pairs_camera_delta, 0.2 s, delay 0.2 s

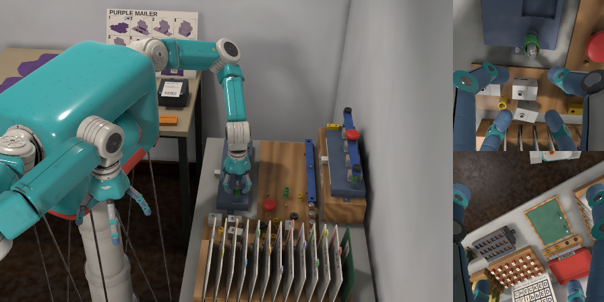R -244 140 1247, 0 78 62, 98 -12 16, 126, tips 0 -73 123, 72 0 123, 0 72 123, -72 0 123. L 34 113 1891, -1 79 62, 70 -44 56, 53, tips 0 33 124, 33 0 123, 0 -33 124, -33 0 123. Base. Camera 1388, 1 -78 -62

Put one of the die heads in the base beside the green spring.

R: position x=+0 y=+0 z=+0 | L: position x=-4 y=+33 z=-23 rotation rx=+0.4 ry=+2.7 rz=+1.9 grip=+1 thumb thumb_x=+0 thumb_y=+0 thumb_z=+0 index index_x=+0 index_y=+0 index_z=+0 middle middle_x=+0 middle_y=+0 middle_z=+0 ring ring_x=+0 ring_y=+0 ring_z=+0 | base forward=+0 left=+0 turn_left=+0.0
